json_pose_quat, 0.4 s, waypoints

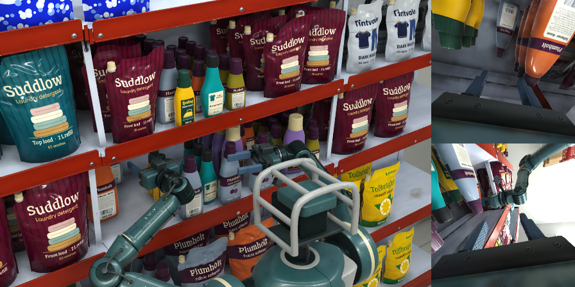R 368 -40 1255, 23 97 0, -97 23 0, 70. L 549 182 1247, 100 8 -1, -8 100 0, 64. Base. Camera -830 854 2121, 73 -50 -47, -56 -83 0
{"right": {"position": [0.368, -0.040, 1.255], "rotation": [0.555, -0.439, 0.554, 0.439], "gripper": 0.070}, "left": {"position": [0.549, 0.182, 1.247], "rotation": [0.703, -0.028, 0.710, 0.025], "gripper": 0.064}, "base": [0.000, 0.000, 0.000]}

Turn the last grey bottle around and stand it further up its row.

{"right": {"position": [0.361, -0.002, 1.255], "rotation": [0.491, -0.508, 0.488, 0.512]}, "left": {"position": [0.716, 0.184, 1.248], "rotation": [0.705, -0.026, 0.708, 0.025]}}
